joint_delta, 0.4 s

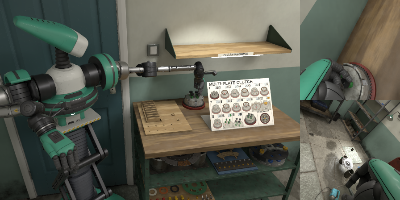R joints 112 71 -98 124 69 -63 48, 485 -201 278, 13 2 -99, 97 21 13, 5, tips 15 32 125, 16 61 126, 7 43 74, -10 40 66, -21 39 59. L joints -1 78 21 37 47 -79 63, 196 858 114, 8 -19 -98, 44 -87 21, 25, tips 15 -19 124, 16 -75 125, 6 -44 74, -10 -40 66, -22 -39 60. Torso joints 315. Base. Camera 1076 -389 801, -67 59 -44, 66 75 0

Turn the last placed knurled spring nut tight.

R500500500501500499501501t500500500i501500500m500500500r500500500l500500500 L392482650553465465499500t500500500i499500500m500500499r500500500l500500500 B500500500
